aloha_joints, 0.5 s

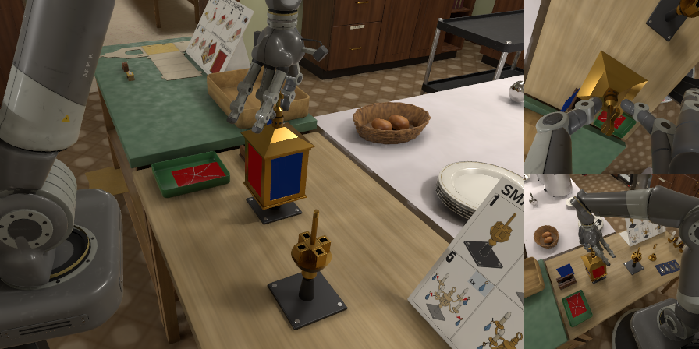R joints -1 18 34 93 -35 85 154, 521 256 1046, 0 0 -100, -78 -63 0, 30, tips 0 -28 176, 30 118 163, 0 25 178, -30 121 160. Torso joints 669. Camera 248 -574 1456, 23 79 -56, 96 -26 2
[-0.026, 0.321, 0.595, 1.631, -0.614, 1.483, 2.687, 0.20, 0.000, -0.028, 0.176, 0.030, 0.118, 0.163, 0.000, 0.025, 0.178, -0.030, 0.121, 0.160, 0.669]

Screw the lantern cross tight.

[0.085, 0.352, 0.744, 1.628, -0.685, 1.498, 1.789, 0.20, 0.000, -0.027, 0.175, 0.030, 0.124, 0.157, 0.000, 0.026, 0.178, -0.030, 0.124, 0.157, 0.669]
